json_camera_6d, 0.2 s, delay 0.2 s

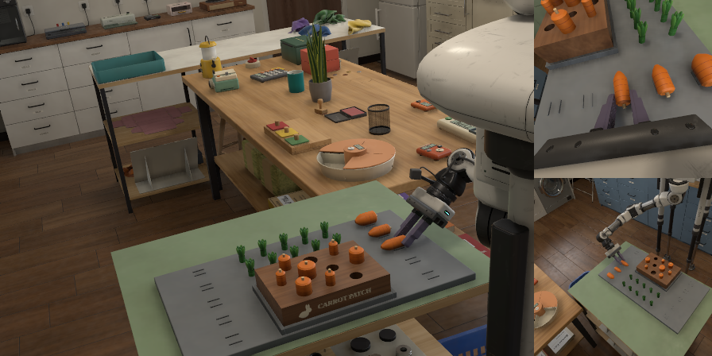R 323 143 1468, -63 77 5, -34 -34 88, 24. Base. Camera 784, -12 -91 -39
{"arm": {"position": [0.323, 0.143, 1.468], "rotation": [-0.696, -0.537, -0.477, -0.340, -0.339, 0.877], "gripper": 0.024}, "base": [0.000, 0.000, 0.000]}

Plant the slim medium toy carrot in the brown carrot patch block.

{"arm": {"position": [0.318, 0.111, 1.454], "rotation": [-0.702, -0.539, -0.466, -0.331, -0.332, 0.883], "gripper": 0.018}, "base": [0.000, 0.000, 0.000]}
